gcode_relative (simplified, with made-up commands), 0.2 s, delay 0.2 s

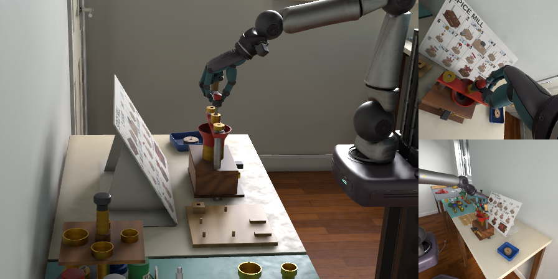R 509 -3 244, 7 -8 -99, 100 -4 8, 13, tips 16 34 123, 23 62 125, 7 62 124, -10 43 56, -22 42 51. Base. Camera 776 1777 801, -13 -93 -35, -99 12 4

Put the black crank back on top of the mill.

G91 G1 X4.4 Y-2.0 Z-0.9 A1.2 B3.1 C1.6 S0.0
